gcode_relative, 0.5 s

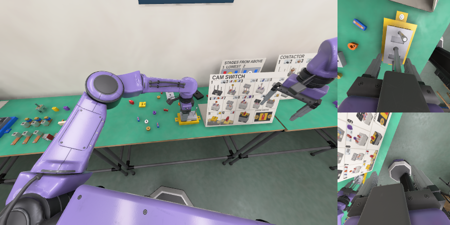R 480 -360 257, 0 0 -100, -64 -76 0, 94. L 557 -5 54, 0 0 -100, -97 -26 0, 64. Base. Camera 126 12 585, 63 10 -77, 16 -99 0

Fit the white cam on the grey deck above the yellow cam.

T2 G91 G1 X-3.2 Y5.3 Z81.4 A0.4 B0.0 C-1.5 S63.7
